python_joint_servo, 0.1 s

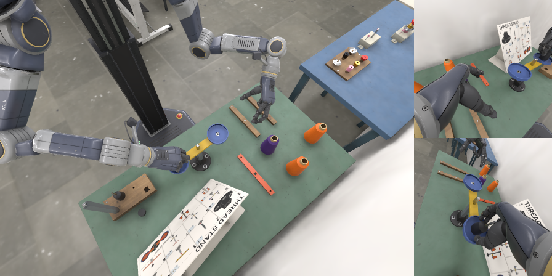R joints 55 53 -96 97 68 -53 -21, 450 -81 203, 0 6 -100, 49 87 5, 39, tips 15 19 124, 24 74 125, 6 74 125, -10 40 66, -21 39 59. L joints 53 21 -21 81 58 -93 -28, 455 273 203, -16 -59 -79, -96 26 0, 96, tips 15 11 124, 24 -103 125, 6 -104 125, -10 -40 66, -22 -39 60. Torso joints 691. Base. Camera 699 -112 900, -33 23 -92, 61 79 -1
right.servo_j([0.968, 0.918, -1.668, 1.701, 1.178, -0.916, -0.374])
right.gripper.move(0.039)
right.move_thumb(0.015, 0.019, 0.124)
right.move_index(0.024, 0.074, 0.125)
right.move_middle(0.006, 0.074, 0.125)
right.move_ring(-0.010, 0.040, 0.066)
right.move_little(-0.021, 0.039, 0.059)
left.servo_j([0.919, 0.367, -0.367, 1.409, 1.018, -1.627, -0.482])
left.gripper.move(0.096)
left.move_thumb(0.015, 0.011, 0.124)
left.move_index(0.024, -0.103, 0.125)
left.move_middle(0.006, -0.104, 0.125)
left.move_ring(-0.010, -0.040, 0.066)
left.move_little(-0.022, -0.039, 0.060)
torso.move(0.691)
base.move(0.000, 0.000, 0.000)

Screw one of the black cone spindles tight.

right.servo_j([0.853, 0.988, -1.596, 1.527, 1.539, -1.039, -0.917])
right.gripper.move(0.037)
right.move_thumb(0.015, 0.022, 0.124)
right.move_index(0.024, 0.071, 0.125)
right.move_middle(0.006, 0.072, 0.125)
left.move_thumb(0.015, 0.010, 0.124)
left.move_index(0.024, -0.105, 0.125)
left.move_middle(0.006, -0.105, 0.125)
left.move_little(-0.021, -0.039, 0.060)
